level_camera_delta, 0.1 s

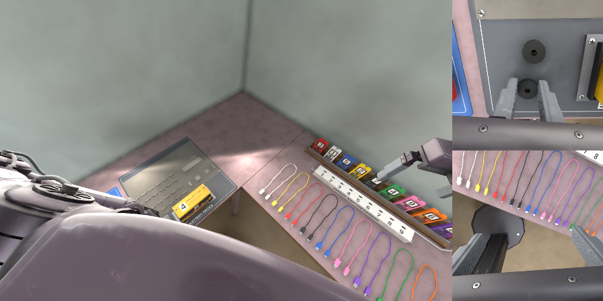R 430 353 157, 0 100 0, 94 0 -34, 110. L -263 792 120, 0 100 0, 81 0 59, 25. Base. Head 20 54. Camera 1609, 0 81 58, 100 0 0

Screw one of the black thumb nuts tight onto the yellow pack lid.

R500500500500500500500 L500486500500504500494 B500500500
